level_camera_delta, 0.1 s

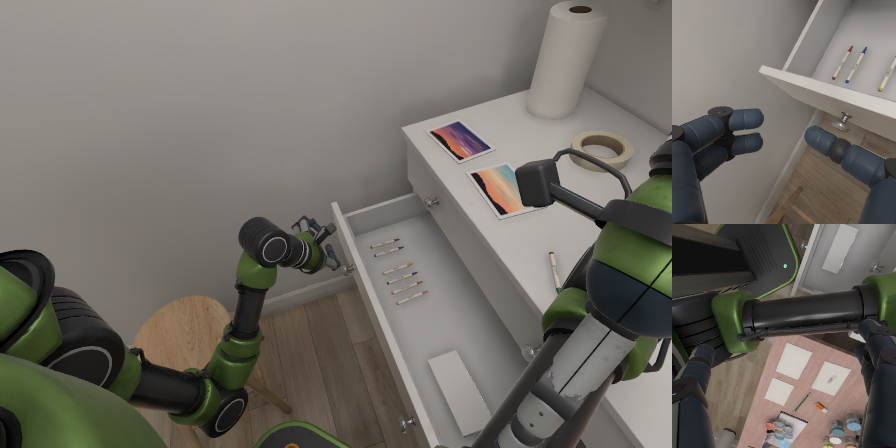R 124 278 95, -15 98 -13, 75 20 63, 126, tips 0 -75 146, 12 74 147, -12 74 147. L -132 675 565, 15 58 80, 57 61 -55, 33, tips 0 26 129, 12 -24 130, -12 -24 130. Camera 1361, -11 74 66, 99 15 0

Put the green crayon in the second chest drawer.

R510495492497508503500 L554466476488489482502t500501501i500499500m500499500
